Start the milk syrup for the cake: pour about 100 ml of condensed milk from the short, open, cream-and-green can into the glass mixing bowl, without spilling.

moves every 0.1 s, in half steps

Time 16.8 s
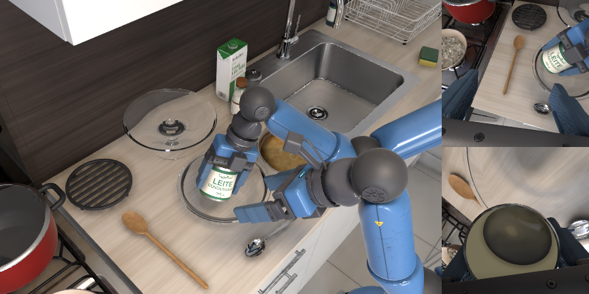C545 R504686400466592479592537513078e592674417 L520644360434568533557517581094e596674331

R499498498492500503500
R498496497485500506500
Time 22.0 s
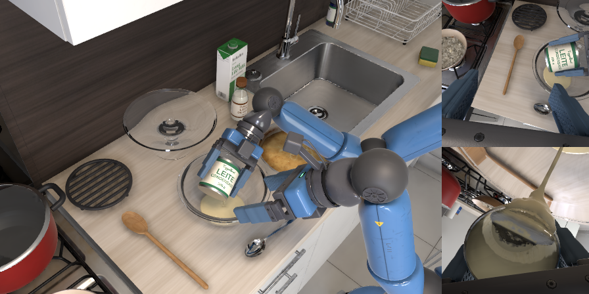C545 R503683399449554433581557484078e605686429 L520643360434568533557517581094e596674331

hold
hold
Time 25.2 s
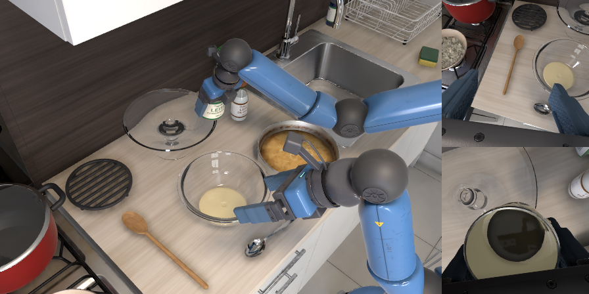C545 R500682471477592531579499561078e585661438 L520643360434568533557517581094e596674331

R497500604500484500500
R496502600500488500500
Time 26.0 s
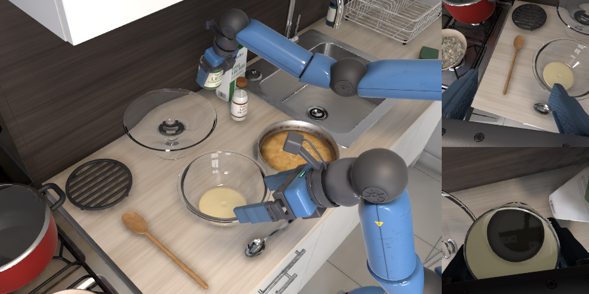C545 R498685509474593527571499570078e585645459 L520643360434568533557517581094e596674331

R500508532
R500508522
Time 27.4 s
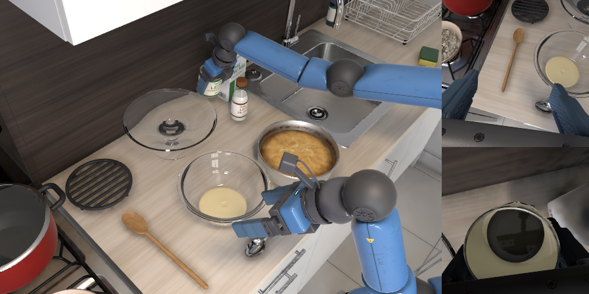C545 R498699514474593528572499570078e584650461 L520656360434568533557517581094e597685331

R502534499e500538500 L503536501e500540500
R502534499e500538500 L502536499e500538500
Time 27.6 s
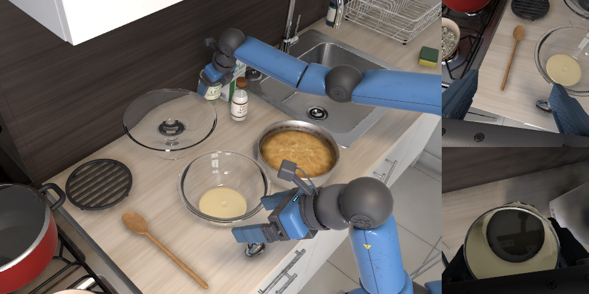C545 R498704514474593528572499570078e584655461 L520660360434568533557517581094e597689331

R500532500e500536500 L500532500e498536501
R500534500e500536500 L500534500e498538501
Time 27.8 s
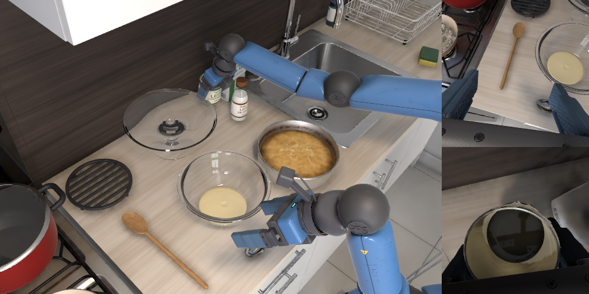C545 R498708514474593528572499570078e584659461 L520664360434568533557517581094e597693331

R502536499e500538500 L502538499e500540500
R502534499e500538500 L502536499e500538500
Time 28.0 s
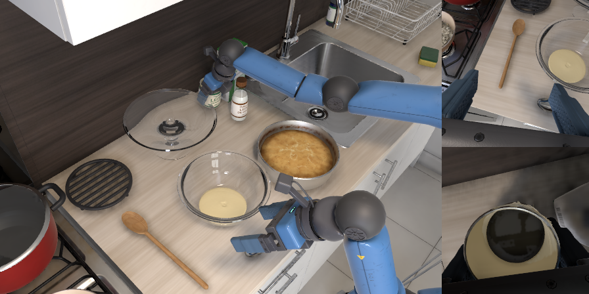C545 R498712514474593528572499570078e584663461 L520668360434568533557517581094e597698331

R502532499e500536500 L502532499e498536501
R502522499e498534501 L502524499e494530502
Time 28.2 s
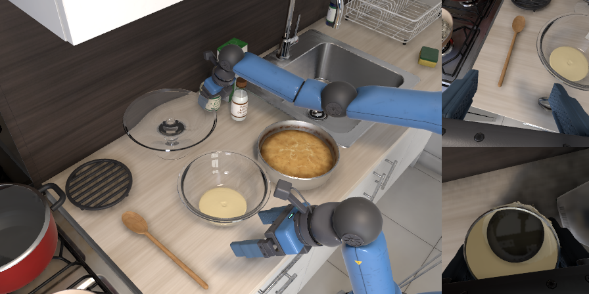C545 R498716514474593528572499570078e584667461 L520672360434568533557517581094e597702331

R500508500e498520501 Le492516503
hold
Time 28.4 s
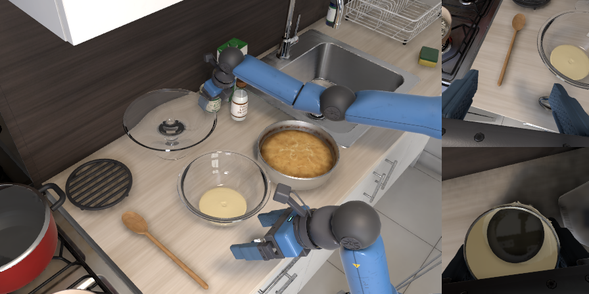C545 R498717514474593528572499570078e584670462 L520673360434568533557517581094e596704331

hold
hold
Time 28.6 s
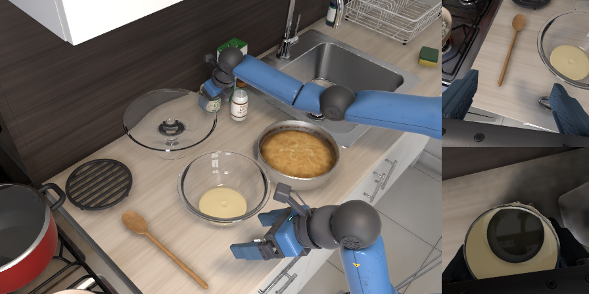C545 R498717514474593528572499570078e584670462 L520673360434568533557517581094e596703331

L500502500
hold
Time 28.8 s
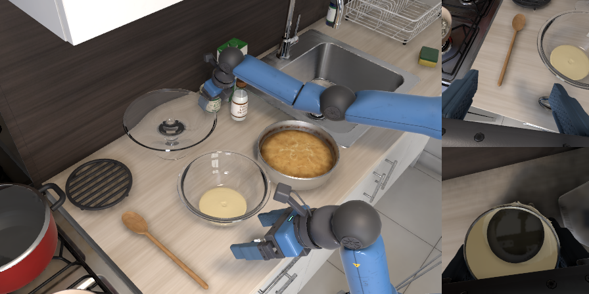C545 R498717514474593528572499570078e584670462 L520673360434568533557517581094e596703331

R498502501
R496504505
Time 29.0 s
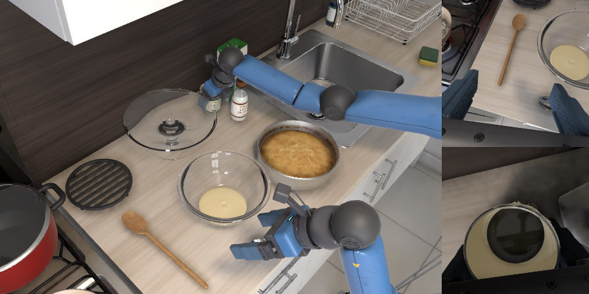C545 R498717514474593528572499570078e584669462 L520673360434568533557517581094e596703331

R495506506500500500510
R498504504500500500508
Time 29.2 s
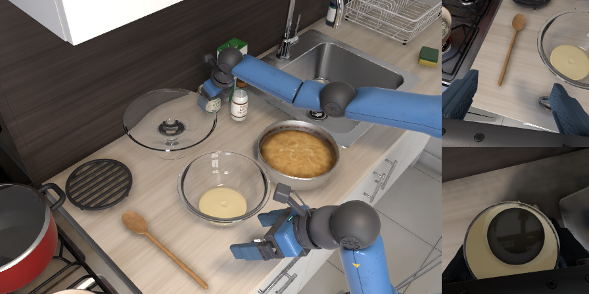C545 R497718515474593527572499570078e584666462 L520673360434568533557517581094e596703331

hold
hold
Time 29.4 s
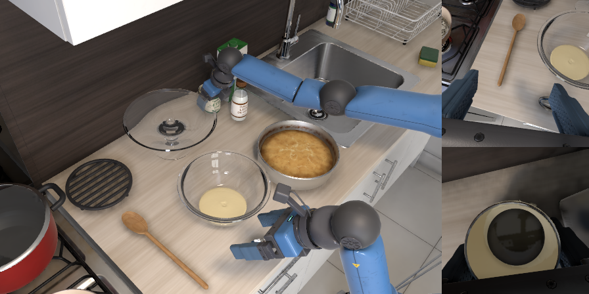C545 R497718515474593527572499570086e584666462 L520673360434568533557517581094e596703331

hold
hold
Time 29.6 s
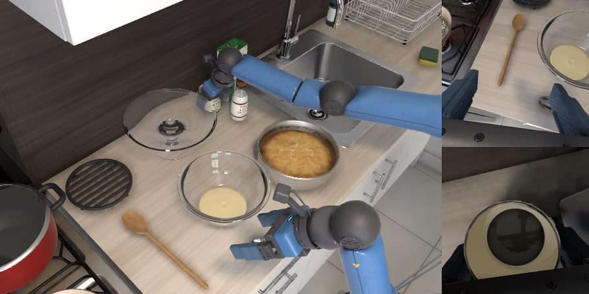C545 R497718515474593527572499570086e584666462 L520673360434568533557517581094e596703331

R500492500
R500480500
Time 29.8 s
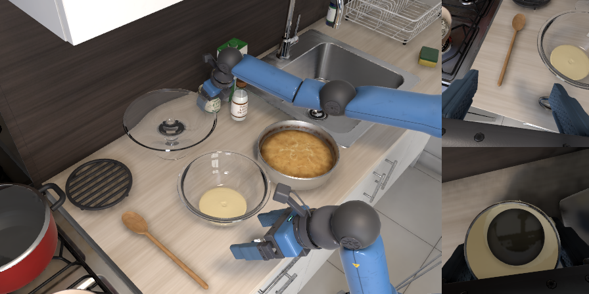C545 R497718515474593527572499570086e583666462 L520673360434568533557517581094e596703331

R500464500
R502450499
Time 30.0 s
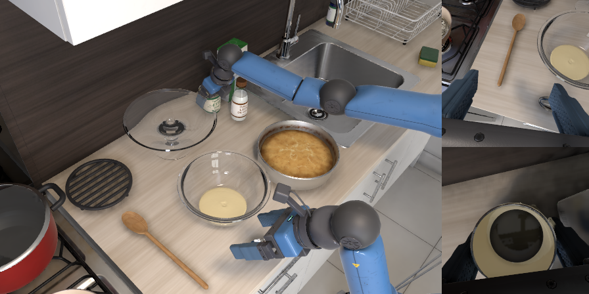C545 R497714515474593528572499570086e583665462 L520673360434568533557517581094e596703331

R502438499
R502424496
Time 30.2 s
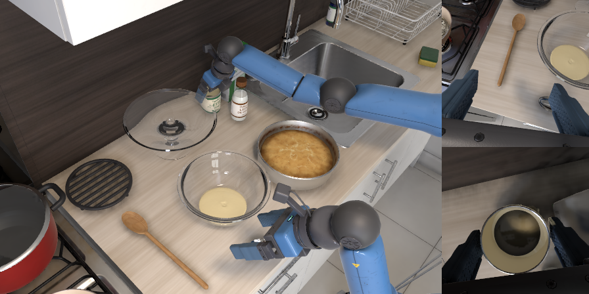C545 R497707515474593528572499570086e583663462 L520673360434568533557517581094e596703331

R505414494501500502500
R510410490
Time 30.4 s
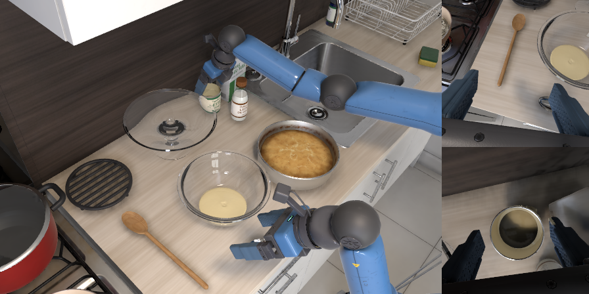C545 R498700515474592528572499570086e583662462 L520673360434568533557517581094e596703331

R516412484501500502500
R523420477502500503500
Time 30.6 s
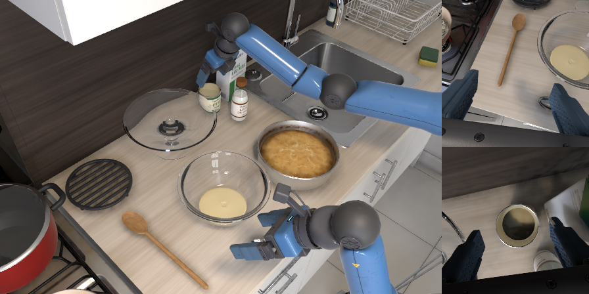C545 R499688513473592528572500570086e582661462 L520673360434568533557517581094e596703331

R528438471
R530456469
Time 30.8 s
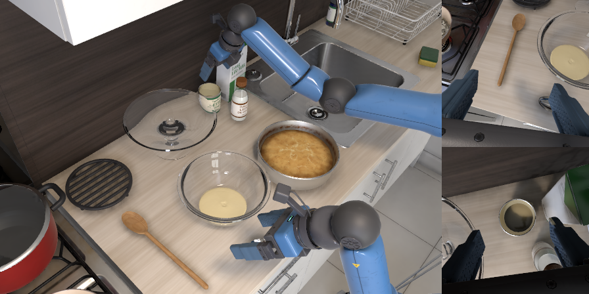C545 R502680510471591529572500570086e582664461 L520673360434568533557517581094e596703331

R528470473
R523482477
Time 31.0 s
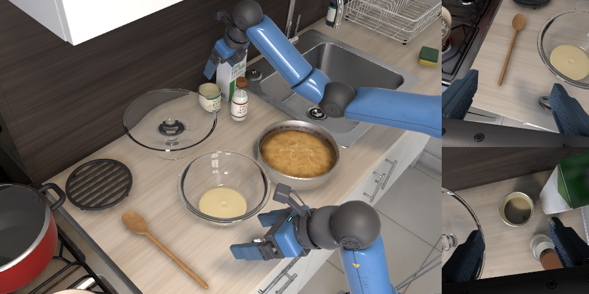C545 R506677507471591529572500570086e583667460 L520673360434568533557517581094e596703331

R516490484
R507496493
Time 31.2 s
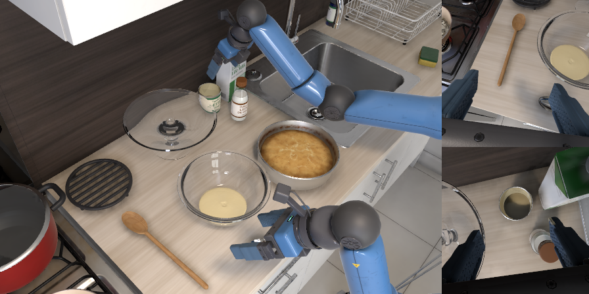C545 R507676505472591529572500570086e583668459 L520673360434568533557517581094e596703331

hold
hold
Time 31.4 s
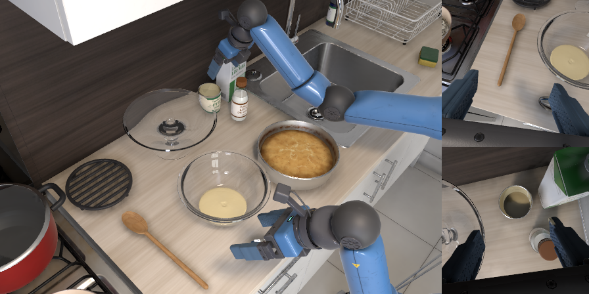C545 R508675504472591529572500570086e583668459 L520673360434568533557517581094e596703331

hold
hold
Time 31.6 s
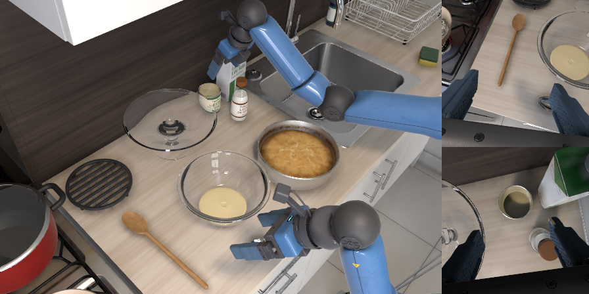C545 R508676505472592529572500570086e583668459 L520673360434568533557517581094e596703331

hold
hold
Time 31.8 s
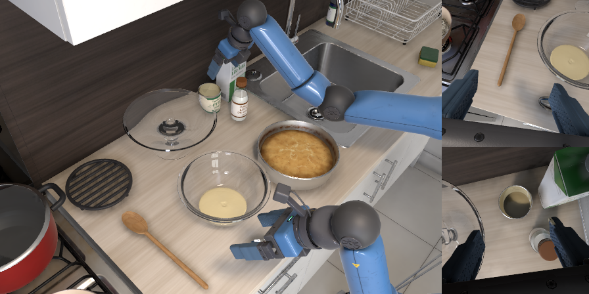C545 R508676505472592529572500570086e583668459 L520673360434568533557517581094e596703331

hold
hold
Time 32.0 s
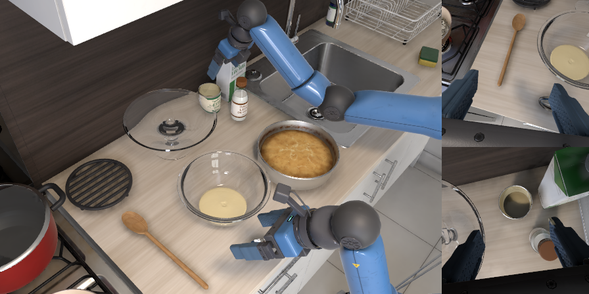C545 R508676505472592529572500570086e583668459 L520673360434568533557517581094e596703331

hold
hold
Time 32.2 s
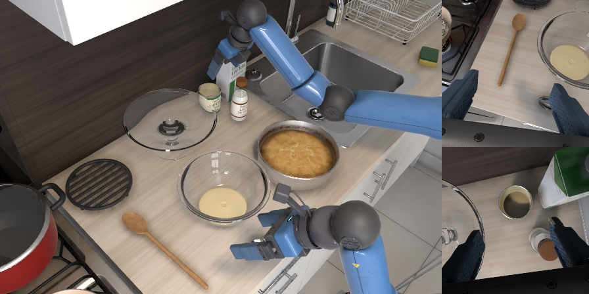C545 R508676505472592529572500570086e583668459 L520673360434568533557517581094e596703331

hold
hold
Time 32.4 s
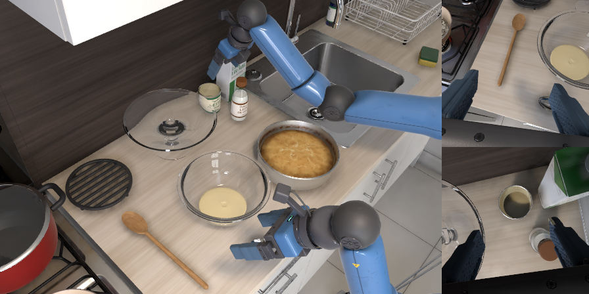C545 R508676505472592529572500570086e583668459 L520673360434568533557517581094e596703331

hold
hold
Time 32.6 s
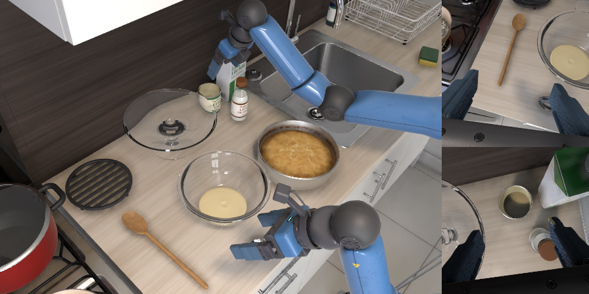C545 R508676505472592529572500570086e583668459 L520673360434568533557517581094e596703331

hold
hold
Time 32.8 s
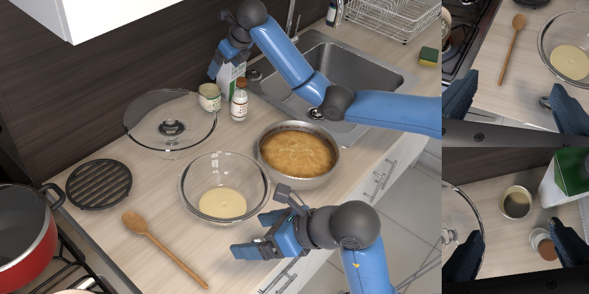C545 R508676505472592529572500570086e583668459 L520673360434568533557517581094e596703331

done
